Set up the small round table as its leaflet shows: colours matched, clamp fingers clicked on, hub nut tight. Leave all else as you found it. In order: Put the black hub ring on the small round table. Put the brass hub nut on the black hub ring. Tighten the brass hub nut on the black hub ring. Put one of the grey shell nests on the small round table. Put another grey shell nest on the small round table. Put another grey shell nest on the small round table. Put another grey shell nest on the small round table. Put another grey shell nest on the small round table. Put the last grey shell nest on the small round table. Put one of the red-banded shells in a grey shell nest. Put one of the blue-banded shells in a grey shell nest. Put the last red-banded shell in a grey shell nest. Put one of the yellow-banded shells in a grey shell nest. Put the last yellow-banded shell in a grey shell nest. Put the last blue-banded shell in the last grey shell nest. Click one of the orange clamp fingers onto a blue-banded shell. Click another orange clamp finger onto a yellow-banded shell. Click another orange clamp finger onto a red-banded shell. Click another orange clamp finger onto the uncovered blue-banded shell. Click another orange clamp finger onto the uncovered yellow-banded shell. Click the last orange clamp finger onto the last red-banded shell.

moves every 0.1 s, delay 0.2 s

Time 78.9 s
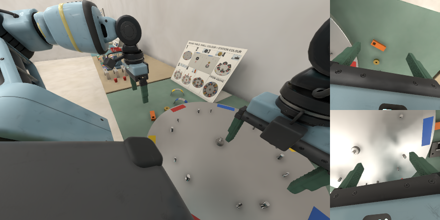C538 R548557279499600500552500415110e582515211 L474559349499600500447499585110e401507326 E558538

hold
R500498500 L500498500
R500492500e500501502 L500493500e499495501
R499485500e500498503 L499486500e498490502
R499480500e499492502 L500480500e498485502
R500476500500500499500e497488502 L500475500e499483502
R500476500e497486501 L500475500e499483501
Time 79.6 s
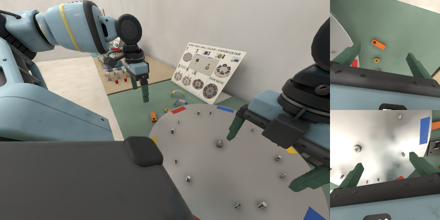C538 R549556280499600500553501415110e583518213 L475559350499600500447499585110e402508327 E558538

R500478500e497485500 L500479500500500499500e499485501
R500482500e498486500 L500482500e498486502
R500480500e498484500 L500480500e499484502
R500479500e498483499 L500479500e500483502
R500480500e498483499 L500480500e500483502
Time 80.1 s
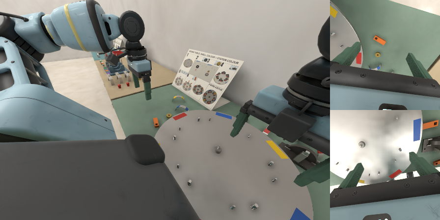C538 R551554281500600500553500415110e584521214 L477557351500600500447500585110e404510329 E558538

R500481500e498483499 L500481500e500483503
R500479500e497482499 L500479500e500482503
R500478500e497481499 L500478500e500482503
R500478500e497482499 L500478500e500482503
R500482500e497483499 L500482500e500483504
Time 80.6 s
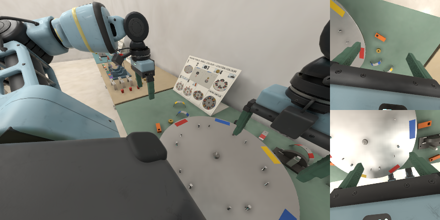C538 R554555283500600500553500415110e585523216 L480558353500600500447500585110e406512333 E558538

R500489500e498487498 L501488500500500501500e500486505
R501496501500500501500e500496499 Le502493504
hold
hold
R499498499
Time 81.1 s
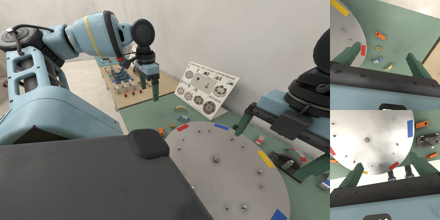C538 R557558285499600500553501415110e587527217 L483561354499600500447499585110e409515336 E558538

hold
hold
E489503
E465509
E432518
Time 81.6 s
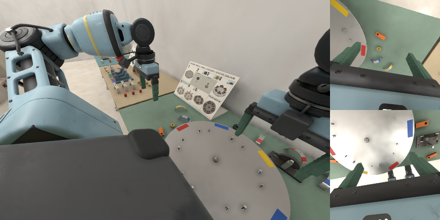C538 R556558285499600500553501415110e587526218 L482560354499600500447499585110e408515335 E558538

E400527
E375534
E363538
E364537
E379533
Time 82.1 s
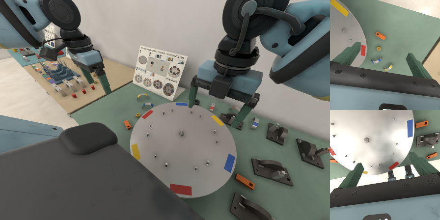C546 R520555307499600500588501453110e581523264 L421557330499600500412499547110e367512276 E528546

E407525
E442516
hold
hold
hold
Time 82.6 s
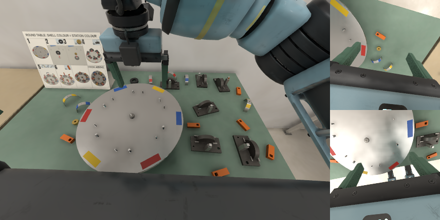C554 R482552309499600499600501499110e556521299 L384555284499600500400499501110e361509211 E501554

hold
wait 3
B508501500
B523502500
B538503501
B548504501
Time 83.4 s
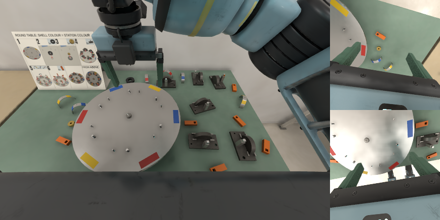C554 R481552309499600500600501500110e555521303 L384554283499600500400499500110e360510213 E500554

B551505501
B546505500
B535503500
B520501500
hold
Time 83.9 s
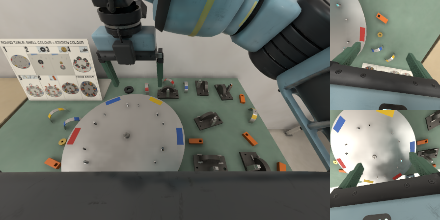C554 R482552309499600499600501500110e555521300 L384555282499600499400499500110e361509210 E500554

hold
hold
hold
hold
hold
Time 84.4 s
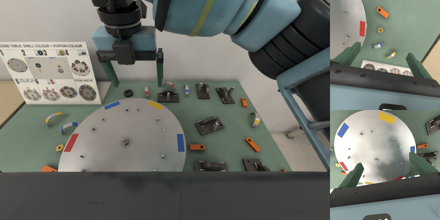C554 R481552309499600500600501500110e555521300 L384555283499600500400499500110e361509210 E500554

hold
hold
hold
L500501501500499499500
L499503501500498498500
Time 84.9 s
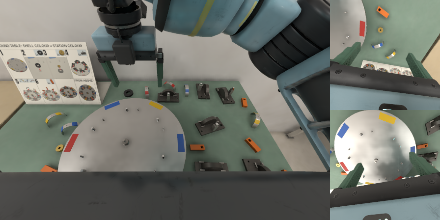C554 R482552309499600499600501500110e555521300 L384555282499600500400499500110e361509210 E500554

L498505501501497498500e496510500
L498507502501496497500e494515500
L498509503501495495500e494517501
L498511505501495494500e494520503
L499512507501494494500e493523505
